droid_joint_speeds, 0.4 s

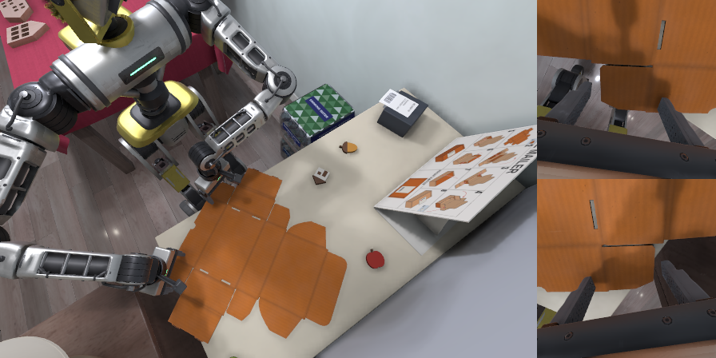R joints 76 64 -103 101 82 -66 10, 403 -318 24, -2 5 -100, 48 -87 -6, 90. L joints 65 9 -97 103 62 -83 105, 311 -48 24, 2 -5 -100, 15 -99 5, 90. Torso joints 415. Base. Camera 680 -145 800, -32 27 -91, 74 68 -5

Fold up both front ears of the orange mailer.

[-0.05, -0.04, -0.01, 0.02, -0.05, 0.04, 0.07, 0.18, -0.04, -0.07, -0.01, -0.11, -0.03, 0.03, -0.03, 0.18, 0.000, 0.000, 0.000, 0.000]
